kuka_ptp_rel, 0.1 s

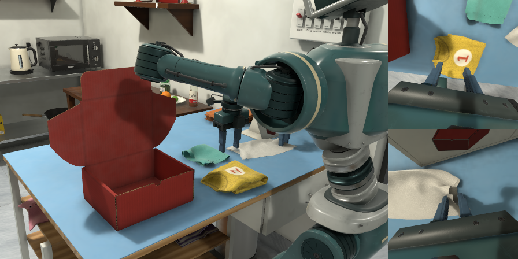R joints 73 65 -99 99 -100 66 -143, 429 -345 14, 2 3 -100, -2 -100 -3, 23. L joints 101 34 -110 128 86 -72 92, 326 92 135, 4 -3 -100, -4 -100 3, 50. Torso joints 409. Base. Camera -428 869 570, 72 -60 -33, -63 -78 3

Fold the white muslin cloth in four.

R: PTP_REL {A1 -0.27, A2 -0.10, A3 0.17, A4 -0.23, A5 0.61, A6 -0.49, A7 -0.40}
R: GRIP(12.8)
